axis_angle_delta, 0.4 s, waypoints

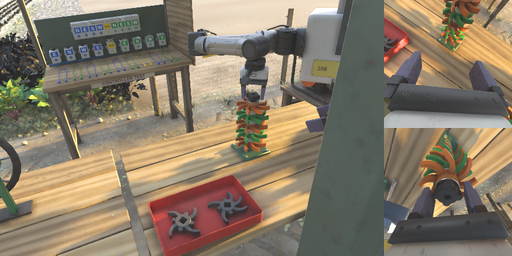R 376 -269 1055, 0 0 -100, 18 -98 0, 57. L 454 -37 1040, -17 -85 -50, -98 19 0, 94. Base. Camera 1286 -17 1491, -74 -43 -52, -46 88 -7

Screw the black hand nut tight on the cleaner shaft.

right position: 0.0 0.0 0.0; rotation: 0.00 0.00 1.00 53.1
left position: 0.0 0.0 0.1; rotation: -0.99 -0.14 0.03 0.1
base: 0.0 0.0 0.0
